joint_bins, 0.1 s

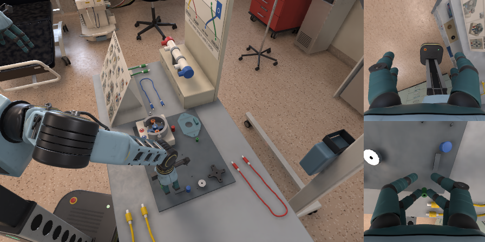R joints 38 140 -98 119 -66 36 -72, 85 -567 62, 0 0 -100, -80 -60 0, 24, tips 18 -20 131, 19 20 131, -19 12 129, -19 -12 129. L joints 105 35 -73 94 -75 115 -26, 446 138 356, 0 0 -100, 0 -100 0, 112, tips 19 66 131, 19 -66 131, -19 -66 131, -19 66 131. Torso joints 735. Base. Camera -233 -677 848, 62 10 -78, 16 -99 0

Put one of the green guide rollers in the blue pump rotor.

126 126 146 129 130 140 142 55 128 128 128 128 128 128 128 128 128 128 128 128 128 128 128 128 128 128 128 255 128 128 128 128 128 128 128 128 128 128 128 128 128 128 128 128
